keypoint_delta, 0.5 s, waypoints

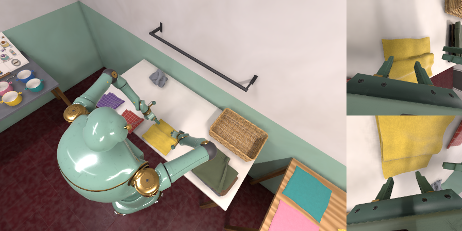R 88 1188 536, -22 83 52, -87 -41 28, 59. L -61 1189 657, 55 83 -12, 45 -41 -79, 56. Base. Camera 1288, 5 86 51, 100 -6 0

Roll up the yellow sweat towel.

R481500510531499498499530461 L514500485461528490490500525 B500500500
